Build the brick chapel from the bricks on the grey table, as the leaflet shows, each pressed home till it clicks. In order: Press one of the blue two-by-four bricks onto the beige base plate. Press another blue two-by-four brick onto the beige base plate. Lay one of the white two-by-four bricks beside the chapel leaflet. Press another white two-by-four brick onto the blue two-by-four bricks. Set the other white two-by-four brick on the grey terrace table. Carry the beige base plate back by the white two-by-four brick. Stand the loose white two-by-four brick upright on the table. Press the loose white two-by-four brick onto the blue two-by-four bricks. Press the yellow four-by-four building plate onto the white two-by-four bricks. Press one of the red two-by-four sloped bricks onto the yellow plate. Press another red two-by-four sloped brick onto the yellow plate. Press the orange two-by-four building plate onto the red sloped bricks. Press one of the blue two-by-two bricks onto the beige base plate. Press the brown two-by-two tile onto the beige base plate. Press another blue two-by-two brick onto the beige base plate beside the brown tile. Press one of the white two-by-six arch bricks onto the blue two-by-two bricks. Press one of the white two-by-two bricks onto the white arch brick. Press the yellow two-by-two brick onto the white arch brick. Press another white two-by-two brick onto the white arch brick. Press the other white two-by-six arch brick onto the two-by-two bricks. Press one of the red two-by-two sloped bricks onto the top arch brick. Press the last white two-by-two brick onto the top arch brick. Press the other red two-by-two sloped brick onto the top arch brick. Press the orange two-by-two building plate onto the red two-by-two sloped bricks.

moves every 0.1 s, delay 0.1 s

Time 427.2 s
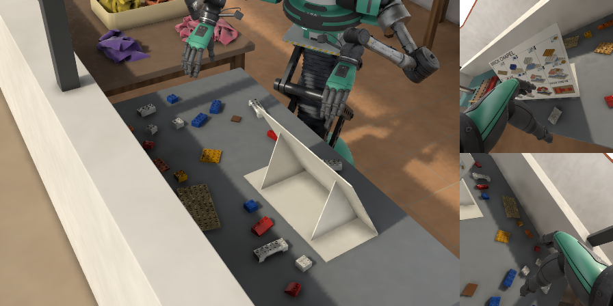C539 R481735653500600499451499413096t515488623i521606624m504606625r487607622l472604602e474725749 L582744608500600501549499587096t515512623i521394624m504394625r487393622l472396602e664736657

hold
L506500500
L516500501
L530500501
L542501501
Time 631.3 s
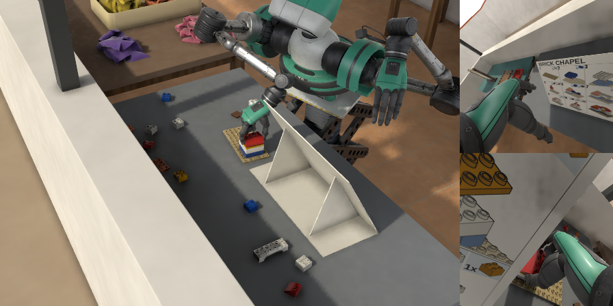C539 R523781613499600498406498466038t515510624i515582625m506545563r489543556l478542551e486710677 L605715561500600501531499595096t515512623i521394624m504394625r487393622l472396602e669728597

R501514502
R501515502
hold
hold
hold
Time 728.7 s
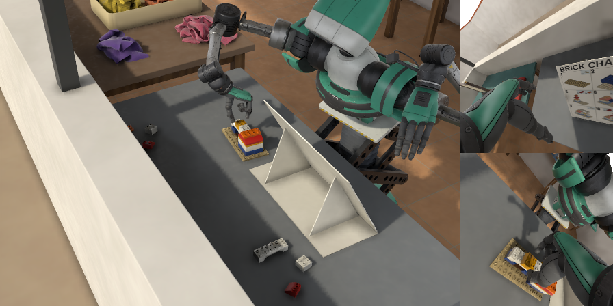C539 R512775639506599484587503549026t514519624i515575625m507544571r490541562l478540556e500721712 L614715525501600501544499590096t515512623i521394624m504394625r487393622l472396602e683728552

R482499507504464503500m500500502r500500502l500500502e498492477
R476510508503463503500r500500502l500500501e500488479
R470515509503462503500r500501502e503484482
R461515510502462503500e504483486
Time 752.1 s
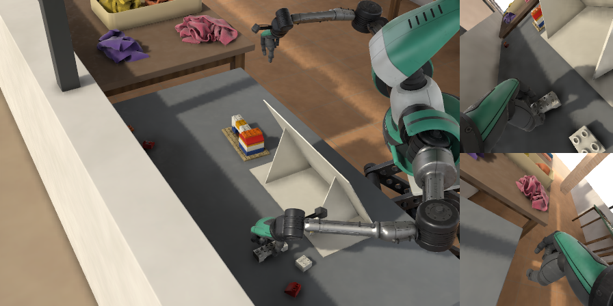C539 R540764725500600500468500595024t515520625i516574625m506543574r490540566l479539560e630724725 L532794505500600500550500413014t515473624i515432625m506457573r490460565l479461559e624737473

L500499500t503467487i506532486m500500497r500500497l501500497
L499491500500501500500m500500497r500500497
L497481500500503500500m500500497l501500498
L494467502501506500500m500500497r500500497l500500498
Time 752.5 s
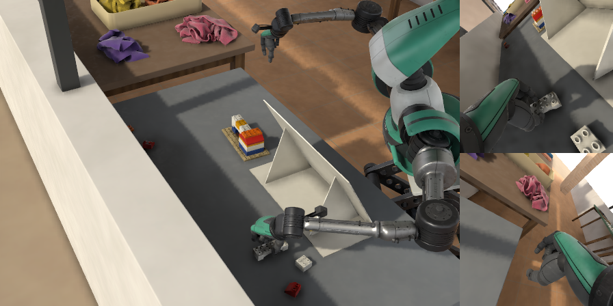C539 R540764725500600500468500595024t515520625i516574625m506543574r490540566l479539560e630724725 L532791505500600500549500413013t514473624i516433625m506457569r490460561l479461556e624737473

L490456504501508499500
L486446508500507499500t505468487m500500497r500499497l500500498
L484440514500504499500e474484509
L484438521500498499500m500500497r500499498l500499498e476481510
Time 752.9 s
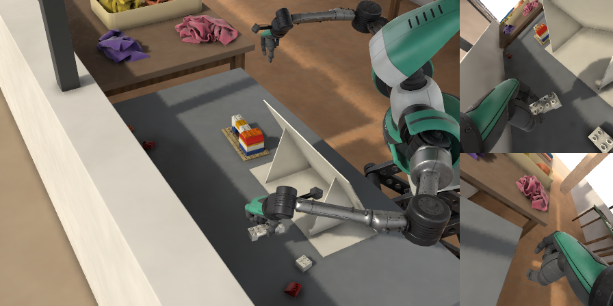C539 R540764725500600500468500595024t515520625i516574625m506543574r490540566l479539560e630724725 L527772508501600500540500409013t514473624i516433625m506457566r490460558l479461553e617734475

L484439527501492499500e479480510
L485444533501486499500e482480512
L485448539500481499500m500498499r499499499l500499499e483479512
L486453545500475500500e485479512
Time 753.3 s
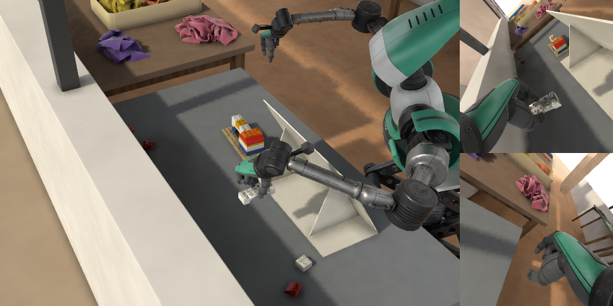C539 R540764725500600500468500595024t515520625i516574625m506543574r490540566l479539560e630724725 L521748519502600502552500415013t515473624i516433625m506457563r490459557l478460552e608726479

L486457550500471501500e485477514
L486464555500468501500t505468487i505532487r500498499l500499499e484473518
L485470559500467500500
L485478563500465500500
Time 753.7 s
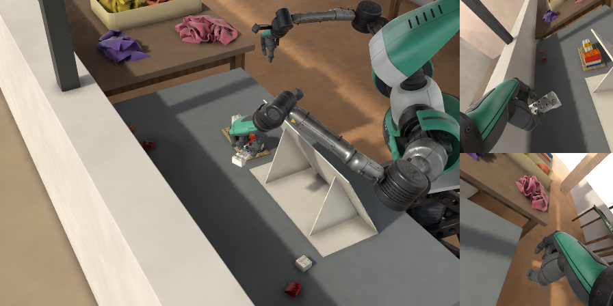C539 R540764725500600500468500595024t515520625i516574625m506543574r490540566l479539560e630724725 L515731540501600501582500443014t516473624i515433625m506455563r490457556l478459551e602716485

L484485565500465501500
L484494567499465501500e473465550
L484501567499466500500e473467560
L485509566499468500500e473474568
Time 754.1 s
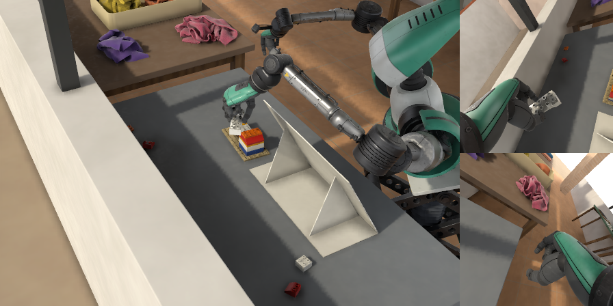C539 R540764725500600500468500595024t515520625i516574625m506543574r490540566l479539560e630724725 L508725566500600500599500488014t516473624i515433625m506455563r490457556l478458550e591703501

L485516565499470500500e474485573
L486522564499473500500e477495576
L490527563499477500500e481504576
L494535560499481500500t502468487e486513572
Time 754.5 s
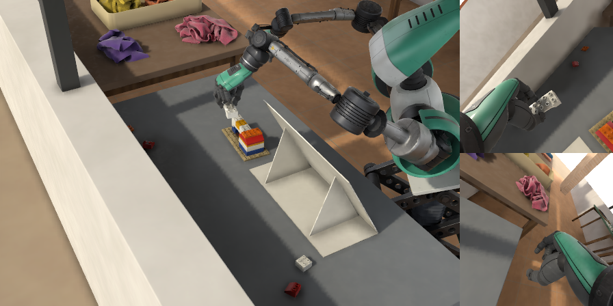C539 R540764725500600500468500595024t515520625i516574625m506543574r490540566l479539560e630724725 L502732593501600498596499529014t517473624i515433625m506455563r490457556l478458550e581695530

L498537558500484500500e491519567
L504541555500489500500e491529557
L510542553500493501500e492536545
Re500500500 L517545549501498501500e491540532
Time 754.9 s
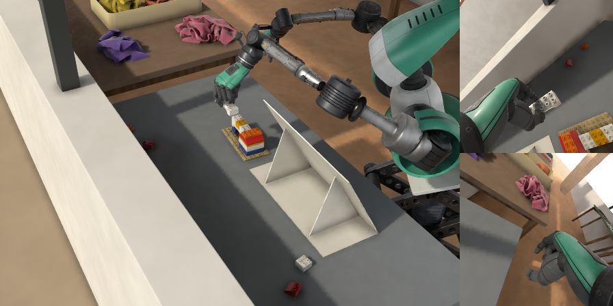C539 R540764725500600500468500595024t515520625i516574625m506543574r490540566l479539560e630724725 L502747616502600497588500547014t516472624i515433625m506455563r490457556l478458550e576703558

L521544545501501501500e493540523
L523540537501504500500e494535515
L521535530501505500500e498523508
L516527519501505501500e497516502
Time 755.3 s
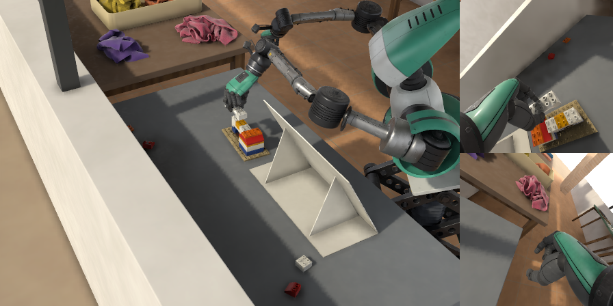C539 R540764725500600500468500595024t515520625i516574625m506543574r490540566l479539560e630724725 L510764633501600498589500545014t516472624i515433625m506455563r490457556l478458550e573719569

L511521511501504501500e496515500
L505514504e497512498
L502508501
L501503500
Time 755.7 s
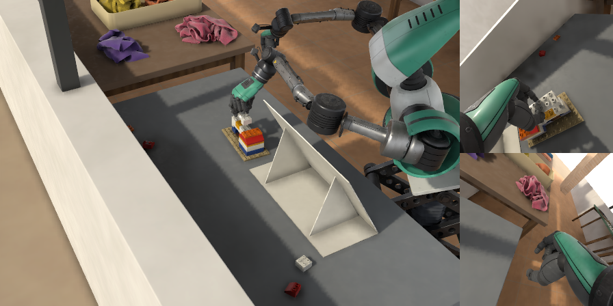C539 R540764725500600500468500595024t515520625i516574625m506543574r490540566l479539560e630724725 L514772638500600499591500541014t516472624i515433625m506455563r490457556l478458550e572725570

L501502500t501468487i506533486
hold
hold
hold
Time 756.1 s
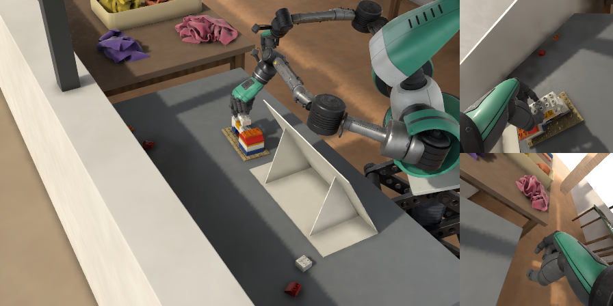C539 R540764725500600500468500595024t515520625i516574625m506543574r490540566l479539560e630724725 L514772638500600499591500541013t513472624i516432625m506455563r490457556l478458550e572726569

Le501493501
Lt507469488e503485502
Le505480503
Le506480504
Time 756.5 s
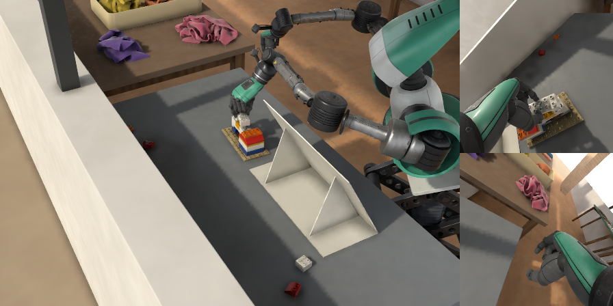C539 R540764725500600500468500595024t515520625i516574625m506543574r490540566l479539560e630724725 L514772638500600499591500541013t512472624i517432625m506455563r490457556l478458550e572723570

hold
hold
Lt507468487
L500500500
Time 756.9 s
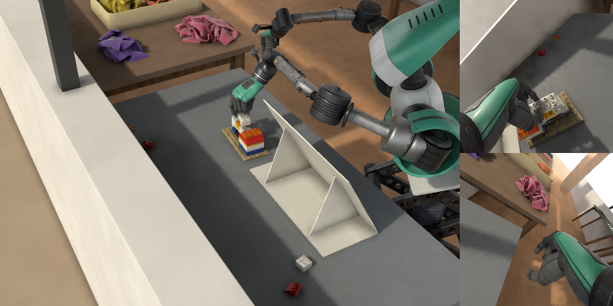C539 R540764725500600500468500595024t515520625i516574625m506543574r490540566l479539560e630724725 L514772638500600499591500541013t513472624i517433625m506455563r490457556l478458550e574718571

hold
L501501500
L501507500499495500500
L501514501498489500500e503516516
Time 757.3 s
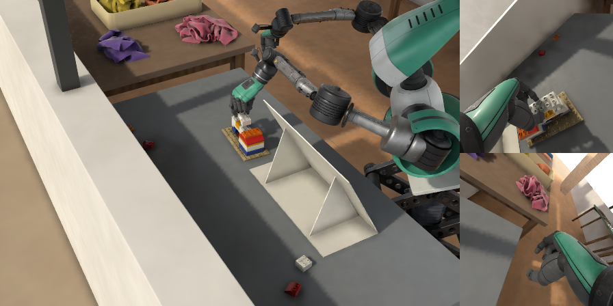C539 R540764725500600500468500595024t515520625i516574625m506543574r490540566l479539560e630724725 L514772638500600499591500542014t515472624i516433625m506455563r490457556l478458550e574718571

L501514501499491500500e500518513
L500509501500496500500e499513505
L499503501e499508502
L500502502e500507504
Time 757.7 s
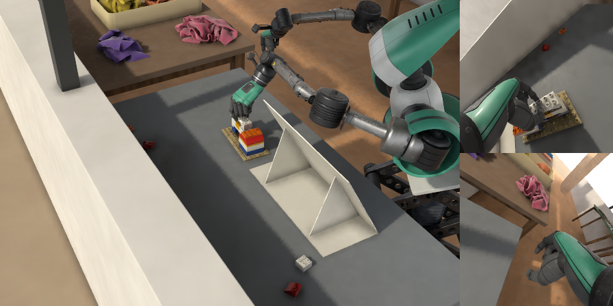C539 R540764725500600500468500595024t515520625i516574625m506543574r490540566l479539560e630724725 L514776638500600498586501551014t515472624i516433625m506455563r490457556l478458550e574723574

L502503501e498506501
L503502499e497504495
L502502496e496503494
L499502495e497504495
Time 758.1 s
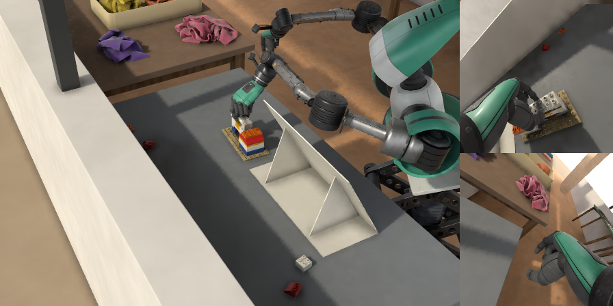C539 R540764725500600500468500595024t515520625i516574625m506543574r490540566l479539560e630724725 L515776638500600498586501551014t515472624i516433625m506455563r490457556l478458550e573726574

L496502498e499506500
L495502501e501507505
L499503504e501507506
L503502505e501505504
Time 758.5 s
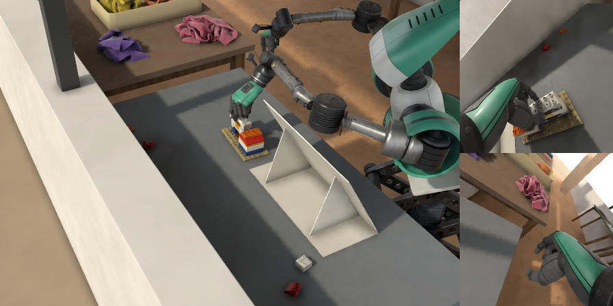C539 R540764725500600500468500595024t515520625i516574625m506543574r490540566l479539560e630724725 L513776638500600498586501551014t515472624i516433625m506455563r490457556l478458550e573728574

L504503502t506468487i505532486
L502503499
L500503497
hold
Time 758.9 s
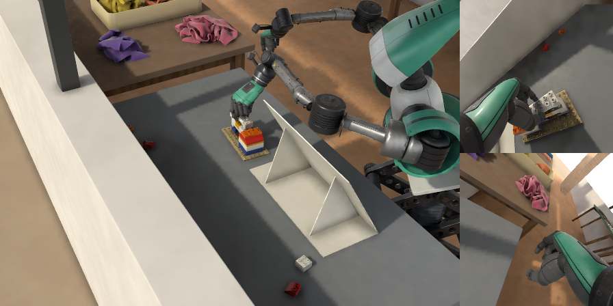C539 R540764725500600500468500595024t515520625i516574625m506543574r490540566l479539560e630724725 L514777639500600498586501551014t517473624i515433625m506455563r490457556l478458550e573729574

hold
hold
L500501500t502468487i506531487
L501499500
L501493500
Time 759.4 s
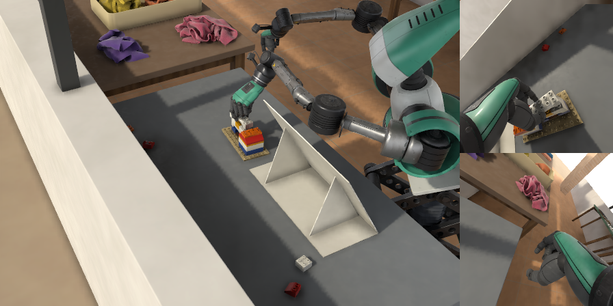C539 R540764725500600500468500595024t515520625i516574625m506543574r490540566l479539560e630724725 L514776638500600498586501551014t517473624i515433625m506455563r490457556l478458550e573729574

L501487500500501500500
L501488500500508500500
L501495500500514500500
L500500499500512500500
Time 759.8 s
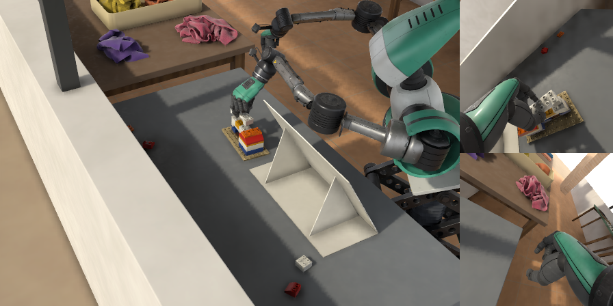C539 R540764725500600500468500595024t515520625i516574625m506543574r490540566l479539560e630724725 L515773639500600498590501544014t517473624i515433625m506455563r490457556l478458550e573727573

hold
hold
L500500500t501468487i506532487
hold
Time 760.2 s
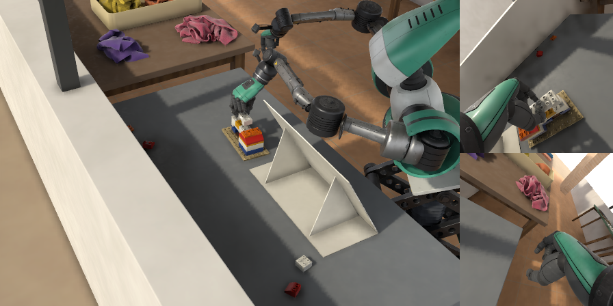C539 R540764725500600500468500595024t515520625i516574625m506543574r490540566l479539560e630724725 L515773638500600498593501537014t517473624i515433625m506455563r490457556l478458550e571727569

hold
L500507500501502500500
L499513501501504501500
L499513500
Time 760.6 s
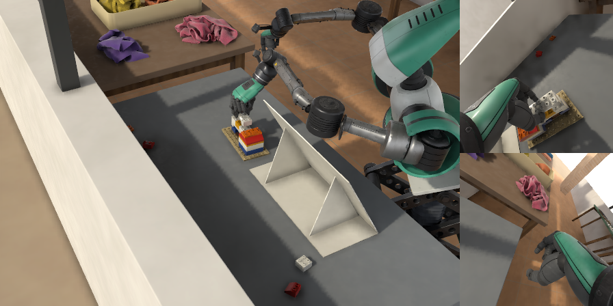C539 R540764725500600500468500595024t515520625i516574625m506543574r490540566l479539560e630724725 L514774639500600499593500536014t516473624i515433625m506455563r490457556l478458550e571727569

L500508500
L500503501
L500502503
L502502502
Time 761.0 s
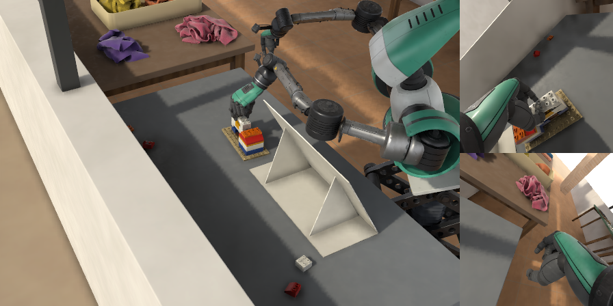C539 R540764725500600500468500595024t515520625i516574625m506543574r490540566l479539560e630724725 L514777639499600499594501534014t516472624i515433625m506455563r490457556l478458550e570729568

L504502499t501468487i506533486
L502502496
L498502495
L496502498
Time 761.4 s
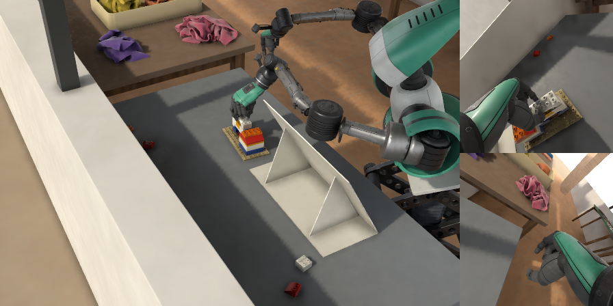C539 R540764725500600500468500595024t515520625i516574625m506543574r490540566l479539560e630724725 L515777639499600499594501534014t516472624i515433625m506455563r490457556l478458550e570729567

L495502501
L499502504
L503502505
L504502502
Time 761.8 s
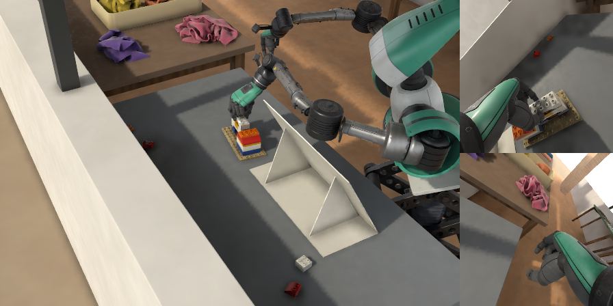C539 R540764725500600500468500595024t515520625i516574625m506543574r490540566l479539560e630724725 L514777639499600499594501534014t514472624i516432625m506455563r490457556l478458550e571729568

L502502498
hold
hold
hold
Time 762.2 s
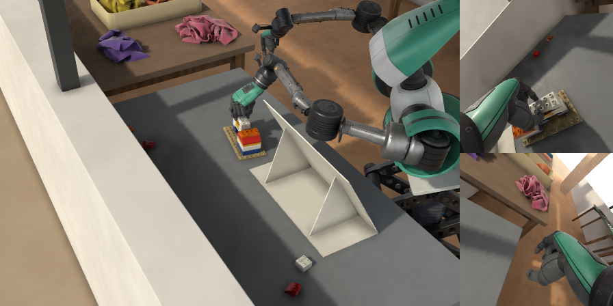C539 R540764725500600500468500595024t515520625i516574625m506543574r490540566l479539560e630724725 L514777639499600499594501534014t514472624i516432625m506455563r490457556l478458550e570729568

L499501499t502483495i502518495
L499500499t501500500i500501500
Lt500501500i500499500
Lt500501500i500498500
Lt500501500i500498500
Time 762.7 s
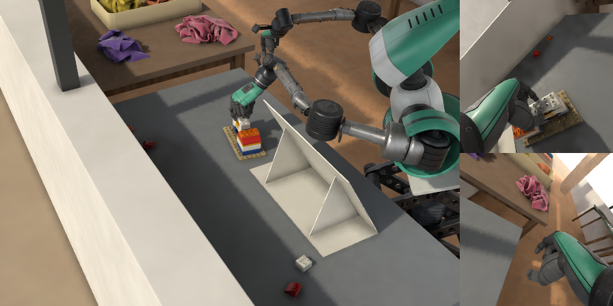C539 R540764725500600500468500595024t515520625i516574625m506543574r490540566l479539560e630724725 L514777639499600499594501534017t514475624i516430626m506455563r490457556l478458550e570729568

Lt500502500i500498500
Lt500503500i500497500
Li500498500
L501500500t500503500i500500499m500501503r500501502l500501501
L501496500500496500500t501502500i500501500m500501506r500504504l501502505
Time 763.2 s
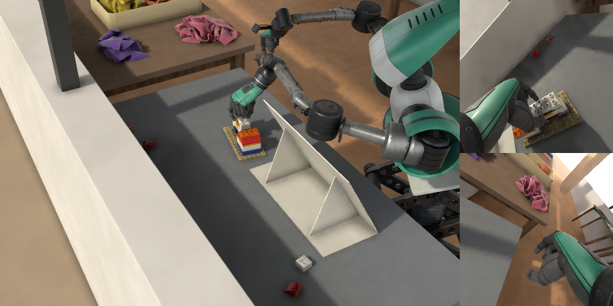C539 R540764725500600500468500595024t515520625i516574625m506543574r490540566l479539560e630724725 L514777639499600499594501534021t514478624i516428626m506455563r490457556l478458550e570729568

L501491500500492500500t501497500i499503500m500502511r500503510l501503509
L501488500501487499500t501495500i499503500m500501509
L501489501501484499500i500505500
L501494501501488500500t501496500i500505500
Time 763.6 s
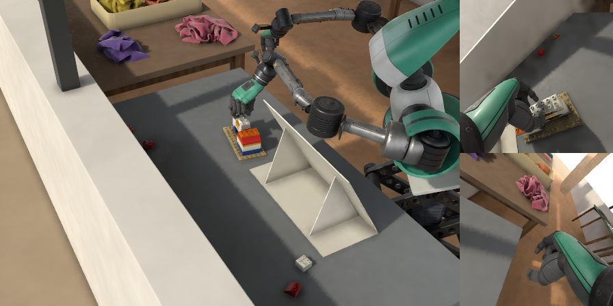C539 R540764725500600500468500595024t515520625i516574625m506543574r490540566l479539560e630724725 L514773639500600499590500544018t514476624i515430625m506457572r490460564l479461558e572728571

Lt500497500
Lt500497500i500505500
Lt500497500i500505500
Lt500497500i500505500
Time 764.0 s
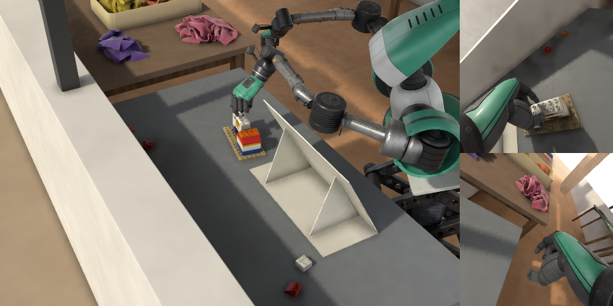C539 R540764725500600500468500595024t515520625i516574625m506543574r490540566l479539560e630724725 L514772639500600500585500553011t515472624i515435625m506457574r490460566l479461560e573728575

Lt500496500i500505500
Li501505500
Lt500496500i501505500
Lt500496500i501505500
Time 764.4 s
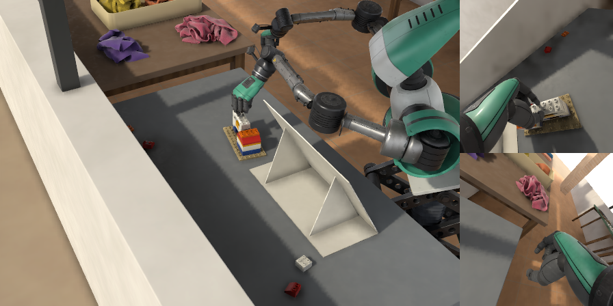C539 R540764725500600500468500595024t515520625i516574625m506543574r490540566l479539560e630724725 L514772639500600500585500553004t515468624i516441626m506457574r490460566l479461560e573728575

Lt500496500i500505500
Lt500496500i500505500
Lt500496500
Lt500496500
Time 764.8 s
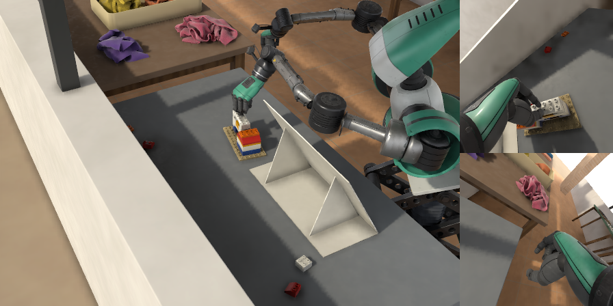C539 R540764725500600500468500595024t515520625i516574625m506543574r490540566l479539560e630724725 L514772639500600500585500553000t515464624i516446626m506457574r490460566l479461560e573728575

Lt499500500i500496500
L500503500t500501500e500497502
L500506500
L500510500
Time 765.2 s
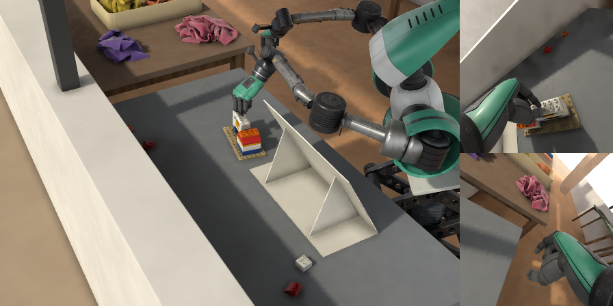C539 R540764725500600500468500595024t515520625i516574625m506543574r490540566l479539560e630724725 L514772639500600500585500553000t515462624i517446626m506457574r490460566l479461560e573727575

L501513499
L501516500
L501517500i499498500
L501517501
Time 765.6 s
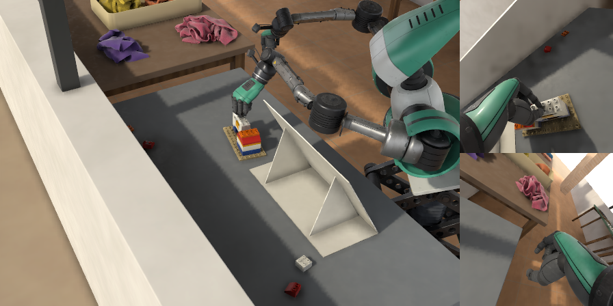C539 R540764725500600500468500595024t515520625i516574625m506543574r490540566l479539560e630724725 L514774639498600500585501553000t515464624i517447625m506457574r490460566l479461560e573728574

Li498495501
Lt501498500
Lt501496499i499495501
L502515501t501491497i500502499m500500499r500500499l500499499
L501511500500500499500t502485495i501508497m500500497r500500497l501500497
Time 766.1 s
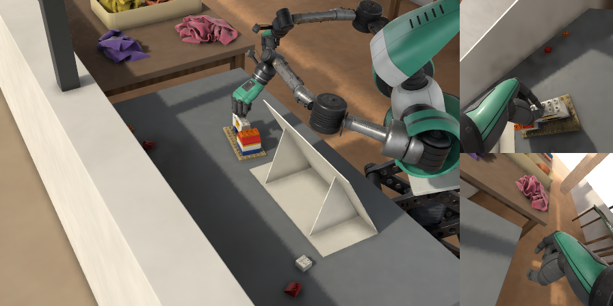C539 R540764725500600500468500595024t515520625i516574625m506543574r490540566l479539560e630724725 L514774639498600500585502553000t514464625i517447624m506457574r490460566l479461560e573728574

L500505499t503479492i503515494
L497501497t504475488i504521489m500500497r500500497l501499497
L498499498500500500500t504477489i504520490m500500497r500500497l501499497
L500498499t501506502i497493502m500500499r500500499l500500499
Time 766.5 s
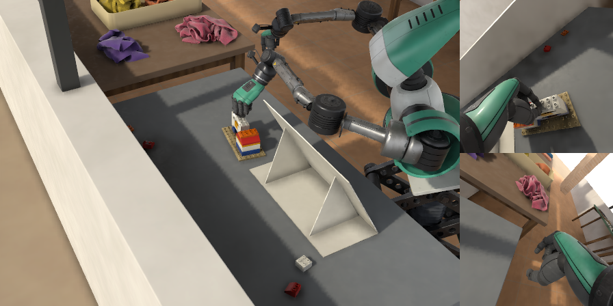C539 R540764725500600500468500595024t515520625i516574625m506543574r490540566l479539560e630724725 L514775639499600500585501553000t514457623i519449623m506457571r490460563l479461557e573729574

Lt502502501i499497501m500500504r500500504l500501504
L500500500t502505502i499495502m500501504
Lm500500502l500500503
Lm500500501
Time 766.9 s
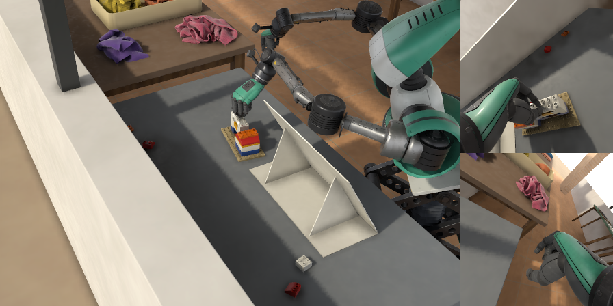C539 R540764725500600500468500595024t515520625i516574625m506543574r490540566l479539560e630724725 L514774638498600500585501553000t515460624i517445624m507457573r490460565l479461559e573728573

L500499500
L501495500
R500500500 L501488500
L501478500
